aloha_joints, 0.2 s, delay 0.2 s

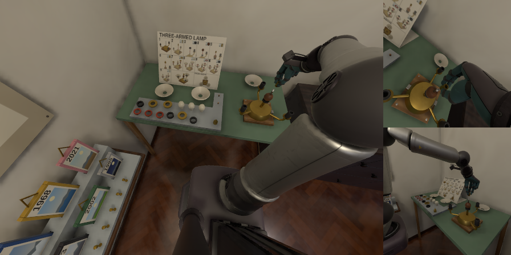R joints 20 12 -9 93 28 44 -43, 541 -171 1016, 1 0 -100, 100 1 1, 7, tips 16 34 124, 24 56 126, 6 56 125, -10 43 56, -22 42 51. Torso joints 558. Base. Camera 7 163 1427, 49 7 -87, 14 -99 0
[0.344, 0.213, -0.154, 1.627, 0.480, 0.769, -0.756, 0.07, 0.016, 0.034, 0.124, 0.024, 0.056, 0.126, 0.006, 0.056, 0.125, -0.010, 0.043, 0.056, -0.022, 0.042, 0.051, 0.558, 0.000, 0.000, 0.000]

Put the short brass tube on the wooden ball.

[0.365, 0.229, -0.131, 1.710, 0.553, 0.662, -0.845, 0.00, 0.016, 0.041, 0.122, 0.023, 0.051, 0.123, 0.006, 0.053, 0.124, -0.010, 0.043, 0.056, -0.021, 0.041, 0.051, 0.558, 0.000, 0.000, 0.000]
